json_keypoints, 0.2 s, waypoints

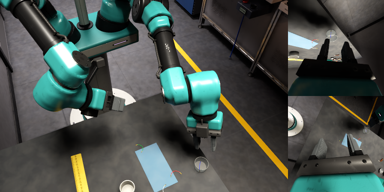R 704 -142 1033, -1 71 -71, 80 43 42, 60. L 916 62 947, 40 -5 -92, 70 66 27, 36. Camera 1151 -277 1607, -57 31 -76, 48 88 0
{"right": {"points": [705.4, -226.7, 1117.8, 672.7, -158.8, 1016.3, 736.2, -124.7, 1049.8]}, "left": {"points": [868.0, 68.1, 1057.1, 935.8, 80.5, 954.9, 896.2, 43.1, 939.7]}}

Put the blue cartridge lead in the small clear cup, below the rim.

{"right": {"points": [705.6, -226.8, 1117.7, 672.8, -158.9, 1016.2, 736.4, -124.8, 1049.7]}, "left": {"points": [855.6, 72.6, 1086.1, 931.5, 92.6, 987.0, 875.8, 40.1, 965.6]}}
